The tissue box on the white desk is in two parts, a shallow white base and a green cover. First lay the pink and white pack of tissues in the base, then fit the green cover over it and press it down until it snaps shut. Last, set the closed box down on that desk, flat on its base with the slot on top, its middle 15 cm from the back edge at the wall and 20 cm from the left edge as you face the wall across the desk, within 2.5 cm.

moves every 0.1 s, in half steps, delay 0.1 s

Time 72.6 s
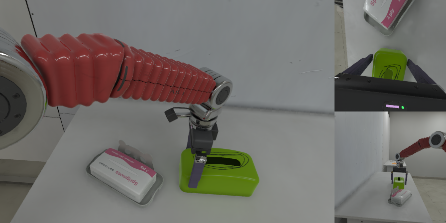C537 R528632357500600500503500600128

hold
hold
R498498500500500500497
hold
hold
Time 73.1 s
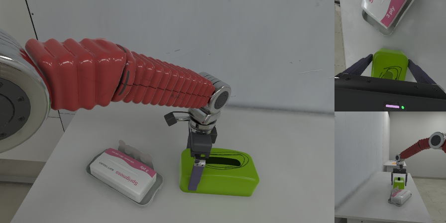C537 R528634357500600500503500600128

R500496500500500500497
R500496500500500500497
hold
R500498500500500500497
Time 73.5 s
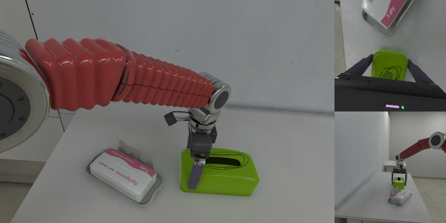C537 R528634357500600500503500600122

hold
R498498500500500500497
hold
R500498500500500500497
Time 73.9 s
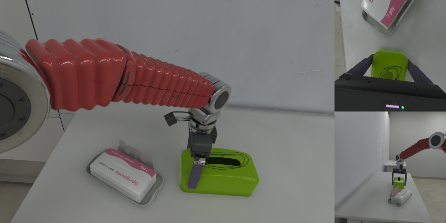C537 R528634357500600500503500600116

R500498500
R500498500500500500497
hold
hold
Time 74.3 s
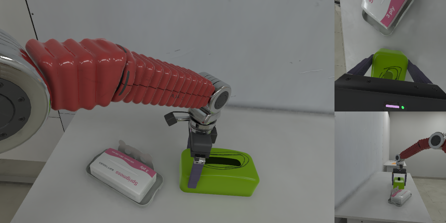C537 R528634357500600500503500600113

hold
R498474500
R494448499
R480422502500504500500
R461410504500508500500
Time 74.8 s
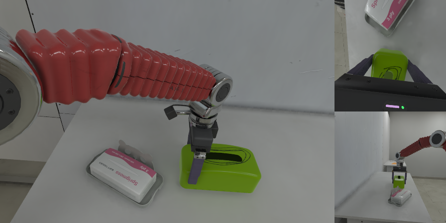C537 R527627357500600500503500600113

R433412507500514500500
R407424508500518500500
R388444510500522500500
R382462511500524502500
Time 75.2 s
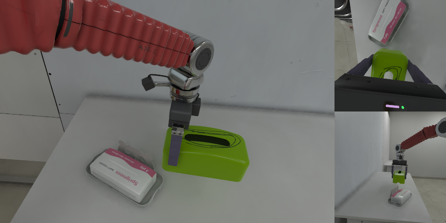C537 R510609359500600500515500599113

R376478510498524502500
R376486512498524500500
R378496510500524502500
R386504509500522502500
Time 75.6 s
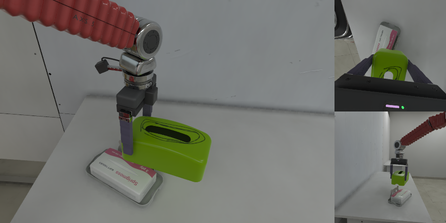C537 R483605361500600500533500594113

R402508509500520502500
R417510509500516502500
R439508505500512500500
R459504503500508500500
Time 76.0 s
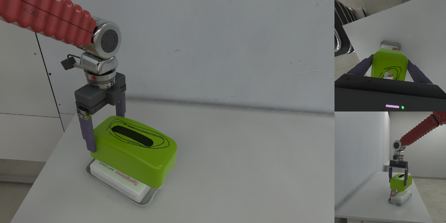C537 R463608363500600500546500589113

R478502502
R488500501500502502500
R494498501
R496496502
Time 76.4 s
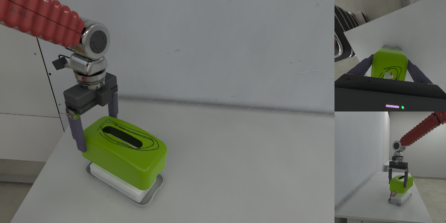C537 R458609363499600500549500587113

hold
hold
hold
R498524500503500494500
R498550502505500491500
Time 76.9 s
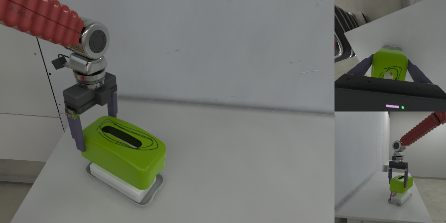C537 R458609363499600500549500587113

R498558502505500491500
R498554500505502491500
R502546504505500491500
R503534508505500492500
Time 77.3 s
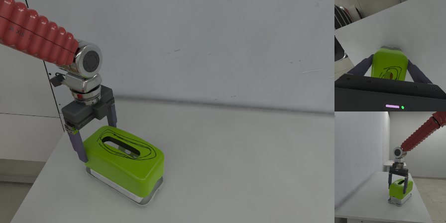C537 R458621364506600504549494587113

R503526506
R502520504
R502516502
R500512500
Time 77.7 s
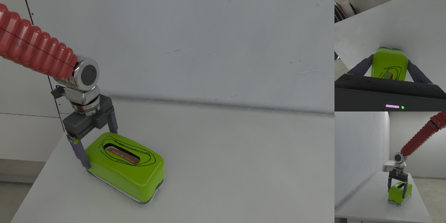C537 R458628365509599506549491587113

R494506499
R488500499
R490500499498500504500
R498502500493500509500
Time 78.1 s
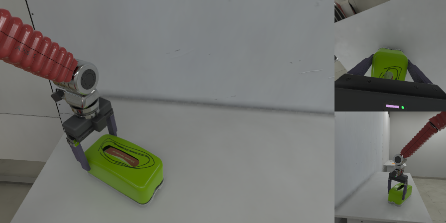C537 R457630365509599506549490587113

R504506502493500511500
R502506502495500511500
R500502502497500508500
R500500500
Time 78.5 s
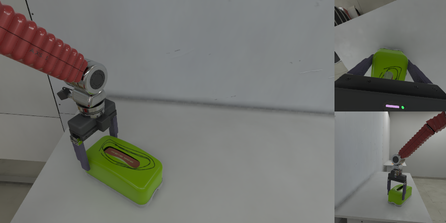C537 R457631365501600502549498587113

R500500500500500500500
hold
R500498500500500500515
hold
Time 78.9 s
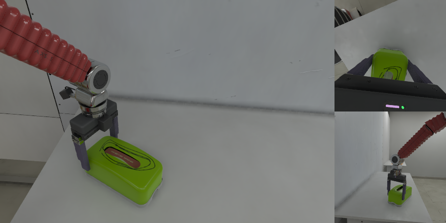C537 R457631365500600501549500587113

R500498500
hold
hold
hold
